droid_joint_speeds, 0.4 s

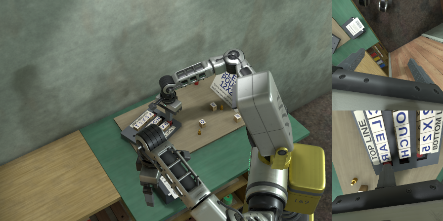R joints 101 58 -112 90 -84 77 -34, 475 -343 70, 0 0 -100, 89 -45 0, 0. L joints -21 144 55 81 139 -110 37, 371 233 449, 0 0 -100, 0 100 0, 110. Torso joints 379. Base. Camera 160 836 1453, 18 -65 -74, -97 -23 -4

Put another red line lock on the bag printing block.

[0.03, 0.06, 0.01, 0.01, 0.00, 0.04, -0.10, 0.72, 0.00, 0.00, 0.00, 0.01, 0.00, 0.00, 0.00, 0.00, 0.001, 0.000, 0.000, 0.000]
